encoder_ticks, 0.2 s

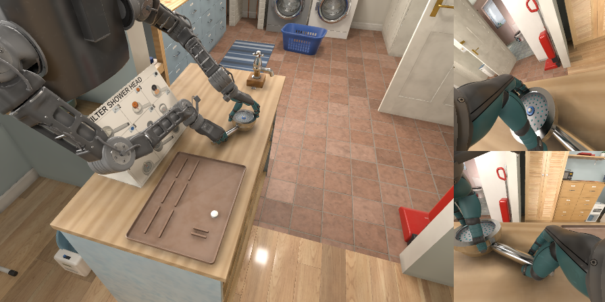R joints 29 -9 -92 75 -16 -70 124, 344 261 16, 12 49 -86, 97 -24 0, 9, tips 15 29 124, 15 63 125, 6 45 63, -10 43 56. L joints -15 60 -21 119 7 -70 87, 397 396 48, 0 0 -100, -78 -63 0, 96, tips 15 19 119, 21 -108 123, 4 -109 124, -13 -111 120. Torso joints 588. Base. Camera 696 -547 784, -27 67 -69, 93 38 0
2380,1946,998,2896,1864,1251,3460,9,15,29,124,15,63,125,6,45,63,-10,43,56,1874,2730,1811,3403,2122,1251,3034,96,15,19,119,21,-108,123,4,-109,124,-13,-111,120,588,0,0,2048

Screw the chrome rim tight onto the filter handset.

2380,1946,998,2896,1864,1250,3460,0,17,43,120,17,49,120,6,45,63,-10,43,56,1861,2763,1812,3404,2140,1312,2998,96,15,22,118,21,-108,122,4,-104,125,-13,-106,122,588,0,0,2048
